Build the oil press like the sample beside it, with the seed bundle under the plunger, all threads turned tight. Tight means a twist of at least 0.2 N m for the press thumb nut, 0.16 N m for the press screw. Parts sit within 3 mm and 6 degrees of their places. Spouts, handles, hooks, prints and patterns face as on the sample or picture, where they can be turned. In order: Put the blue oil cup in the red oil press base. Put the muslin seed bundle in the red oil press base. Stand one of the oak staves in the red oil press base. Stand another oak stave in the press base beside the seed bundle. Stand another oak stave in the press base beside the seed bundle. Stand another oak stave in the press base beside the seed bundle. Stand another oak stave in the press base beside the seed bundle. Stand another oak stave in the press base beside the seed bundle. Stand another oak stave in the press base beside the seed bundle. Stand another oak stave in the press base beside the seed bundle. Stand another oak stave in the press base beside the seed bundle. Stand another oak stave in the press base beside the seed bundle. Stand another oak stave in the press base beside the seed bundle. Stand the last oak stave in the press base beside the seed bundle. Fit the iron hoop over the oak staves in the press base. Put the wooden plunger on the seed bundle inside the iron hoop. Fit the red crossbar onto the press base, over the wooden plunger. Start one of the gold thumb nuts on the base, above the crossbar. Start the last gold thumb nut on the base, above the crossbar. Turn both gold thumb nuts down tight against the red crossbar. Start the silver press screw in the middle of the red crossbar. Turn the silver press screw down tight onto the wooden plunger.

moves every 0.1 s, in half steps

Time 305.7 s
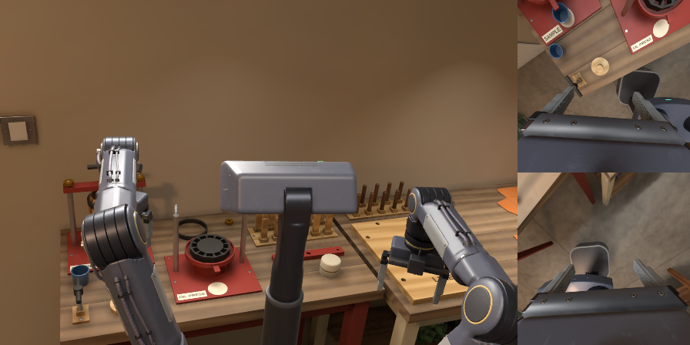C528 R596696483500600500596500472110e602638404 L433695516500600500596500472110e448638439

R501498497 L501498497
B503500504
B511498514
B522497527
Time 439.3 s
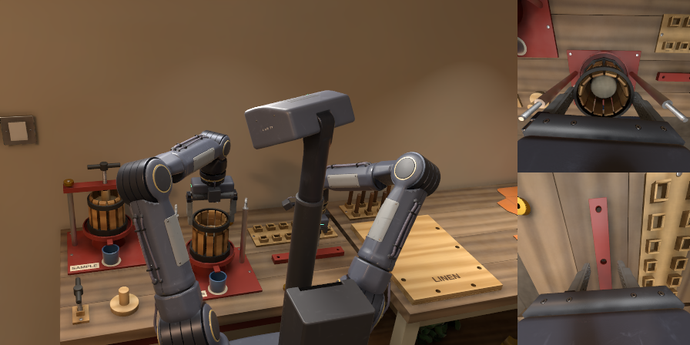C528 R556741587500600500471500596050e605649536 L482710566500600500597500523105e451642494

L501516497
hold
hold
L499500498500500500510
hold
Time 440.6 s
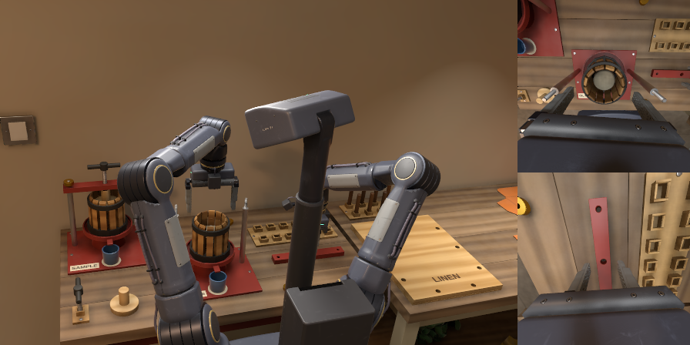C528 R556741587500600500471500596050e605649536 L481698565500600500597500523110e452641492

L448448453500500500460
L424488431500500500460
L411524420500498500460
L410548418500498500460
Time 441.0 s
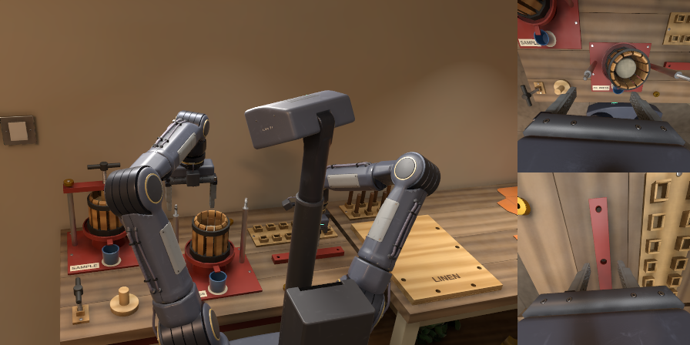C528 R556741587500600500470500596050e605649536 L466694552500600501597500523094e449639475

L416562424500500500460
L420570429498500501467
L423574429
L422576428
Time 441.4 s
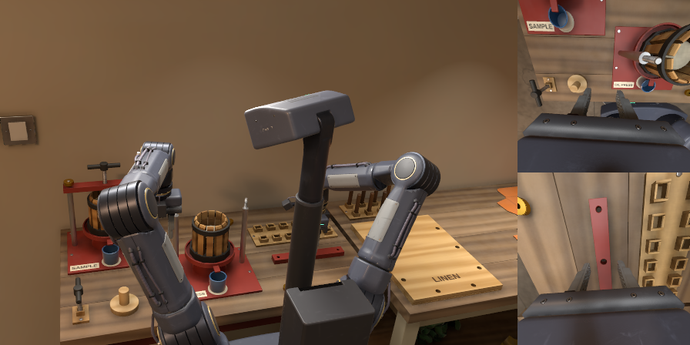C528 R556741587500600500471500596050e605649536 L448709536500600500597500524046e450638459

L423572429
L424572431
L435568440
L462554463
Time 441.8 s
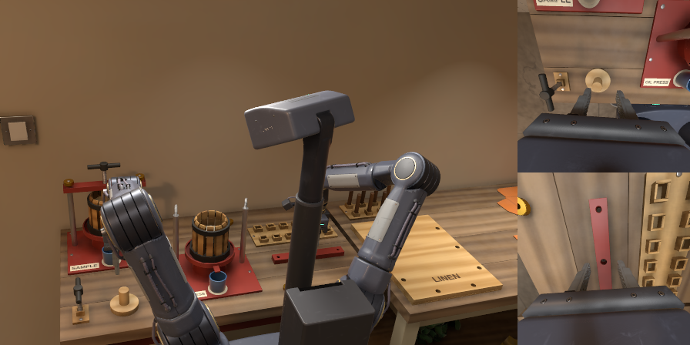C528 R555741587500600500471500596050e605649536 L434724523501600500597499524046e453638452

L484536484
L497516495
hold
hold
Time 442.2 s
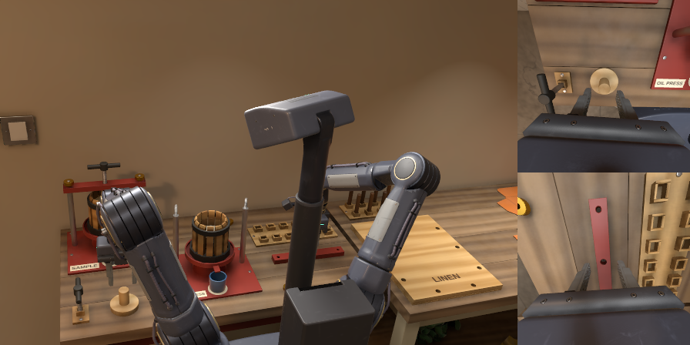C528 R555741587500600500470500596050e605649536 L430730520500600500597500524046e453638453

hold
hold
hold
L502500499
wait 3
L501512497
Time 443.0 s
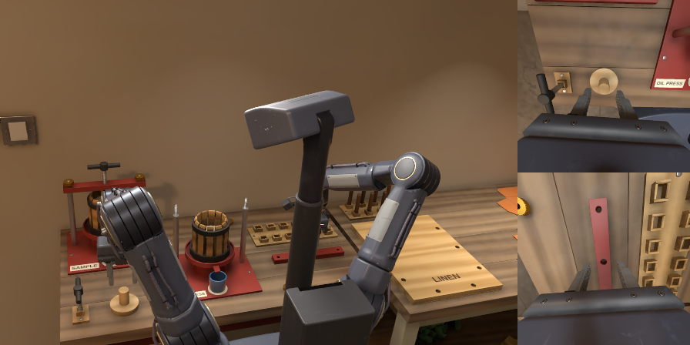C528 R555741587500600500471500596050e605649536 L430730520500600500597500524046e453638453

L501526497
L501540497
L502546499
L502542499
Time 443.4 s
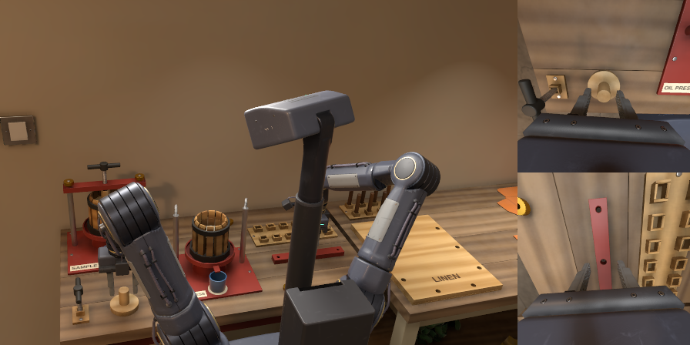C528 R555741587500600500471500596050e605649536 L430738520500600500597500524046e451638457

L502530499502500499460
L501516497501500502460
L501504497501500502460
hold
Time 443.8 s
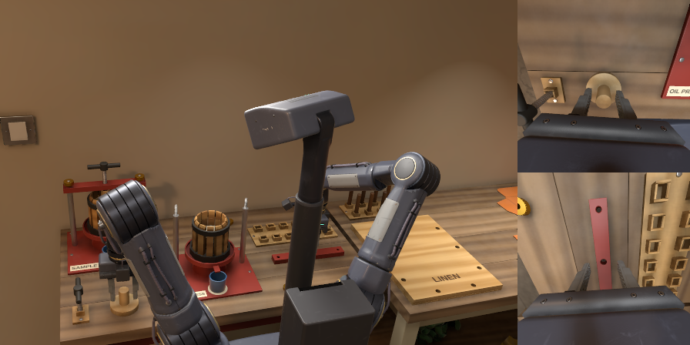C528 R555741587500600500471500596050e605649536 L430743520500600500597500524037e450638459

L501498497500500500460
L499498498500500500471
hold
hold
L502496499
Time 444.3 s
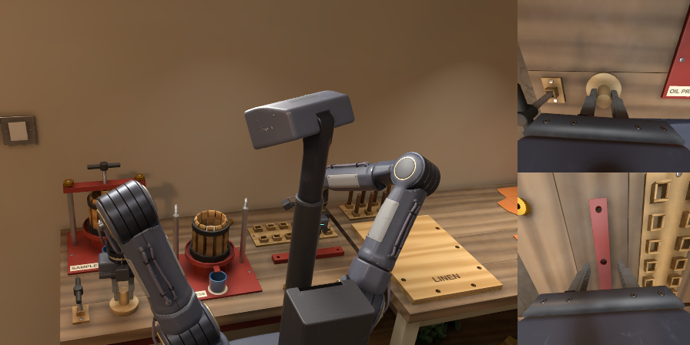C528 R555741587500600500471500596050e605649536 L430743520500600500597500524025e450638459

L502480499
L502458499
L502434499
L503418501
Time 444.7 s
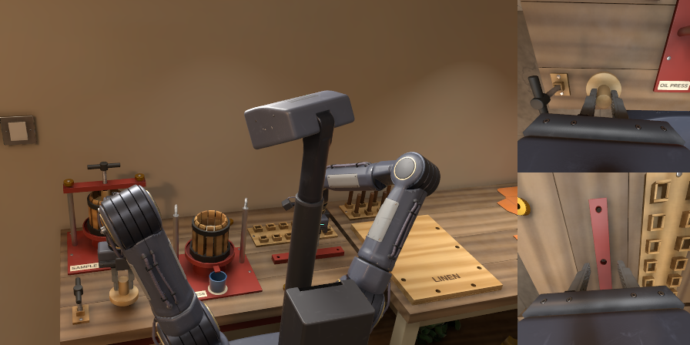C528 R555741587500600500471500596050e605649536 L431732520500600500597500524025e452638455

L509414503
L518414509
L534418521
L550424531
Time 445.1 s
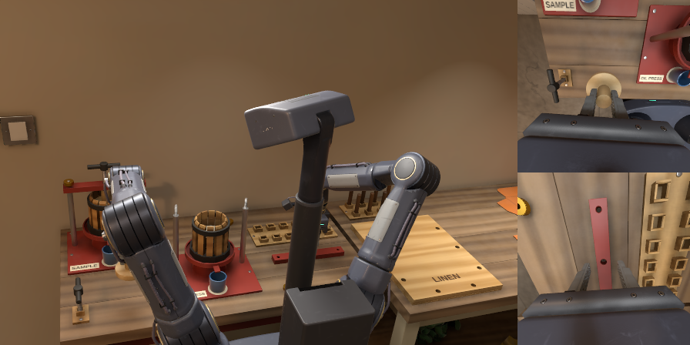C528 R555741587500600500471500596050e605649536 L434716523500600500597500523025e455638449

L574434544
L588446554
L598454559
L597462560
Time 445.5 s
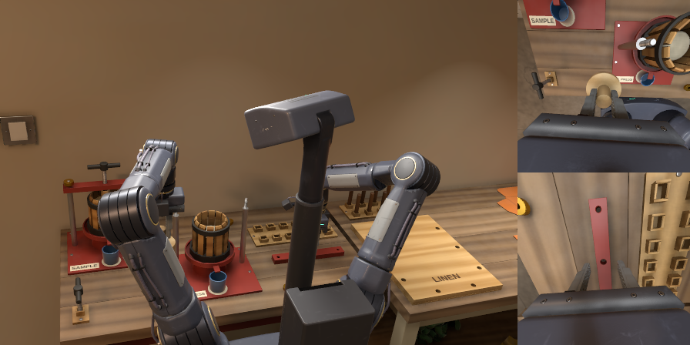C528 R555741587500600500471500596050e605649536 L455702536499600500597501524025e451638456

L597462567
L588464573
L582462584
L569466591
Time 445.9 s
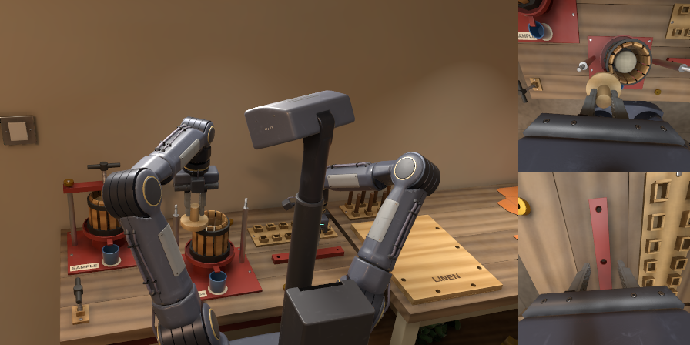C528 R556741587500600500471500596050e605649536 L474694553500600500597500524025e449639476

L558482584
L545502569
L525522541
L509534513
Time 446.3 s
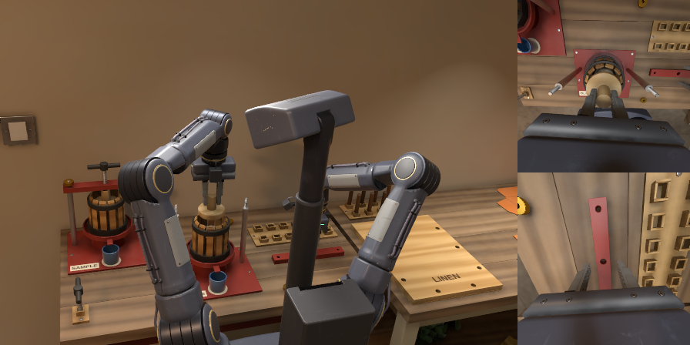C528 R556741587500600500470500596050e605649536 L482696566500600500597500524025e452641493

L500524500
hold
hold
hold
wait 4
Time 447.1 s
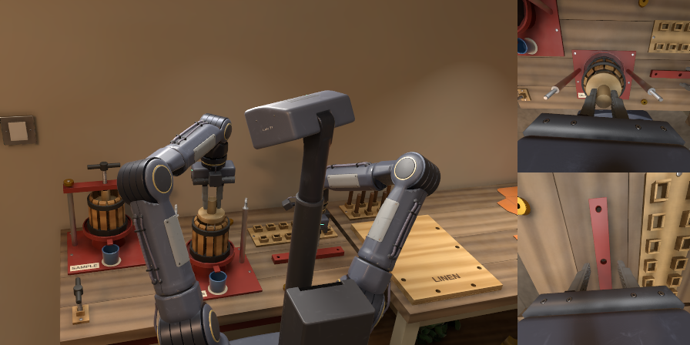C528 R556741587500600500471500596050e605649536 L482698566500600500597500524025e451642494

L498504497e492504503
L498510497
L499516498
L501522497
